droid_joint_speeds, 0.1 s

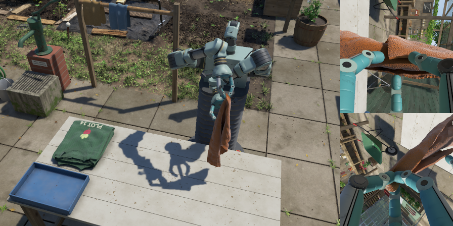R joints 119 11 -67 76 -136 107 54, 591 38 581, 67 32 -67, -73 44 -52, 0, tips 0 -10 144, 4 -1 145, -10 2 146. L joints 134 -3 -125 118 -157 114 131, 554 44 397, 91 33 -26, 4 55 84, 44, tips 0 30 147, 26 -15 147, -26 -15 147. Torso joints 378. Base. Camera 1757 86 1523, -71 -19 -68, -27 96 1

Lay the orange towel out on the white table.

[0.00, 0.00, 0.00, 0.00, 0.00, 0.00, 0.00, 0.71, 0.000, 0.000, 0.000, 0.000, 0.000, 0.000, 0.000, 0.000, 0.000, -0.02, 0.09, -0.05, 0.01, -0.06, -0.06, -0.01, 0.68, 0.000, 0.000, 0.000, 0.000, 0.000, 0.000, 0.000, 0.000, 0.000, 0.000, 0.000, 0.000, 0.00]
